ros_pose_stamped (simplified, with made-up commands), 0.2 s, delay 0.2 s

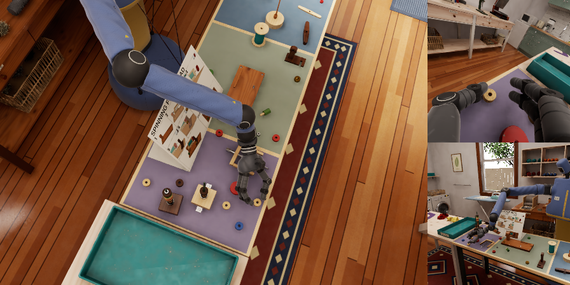R 1131 -455 57, 68 -56 -48, -48 -83 28, 43, tips 0 -33 177, 15 32 178, -15 32 178. Base. Camera 1157 -827 1430, -20 30 -93, 78 63 3
pose: {position: {x: 1.1315, y: -0.4552, z: 0.0569}, orientation: {x: 0.845, y: -0.155, z: 0.447, w: 0.250}}
gripper: {position: 0.0430}
thumb: {thumb_x: 0.0000, thumb_y: -0.0332, thumb_z: 0.1770}
index: {index_x: 0.0152, index_y: 0.0323, index_z: 0.1783}
middle: {middle_x: -0.0152, middle_y: 0.0322, middle_z: 0.1778}
base: {forward: 0.0000, left: 0.0000, turn_left: 0.000}

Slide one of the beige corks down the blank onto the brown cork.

pose: {position: {x: 1.1430, y: -0.4519, z: 0.0442}, orientation: {x: 0.846, y: -0.142, z: 0.454, w: 0.241}}
gripper: {position: 0.0433}
index: {index_x: 0.0152, index_y: 0.0322, index_z: 0.1784}
middle: {middle_x: -0.0152, middle_y: 0.0323, middle_z: 0.1778}
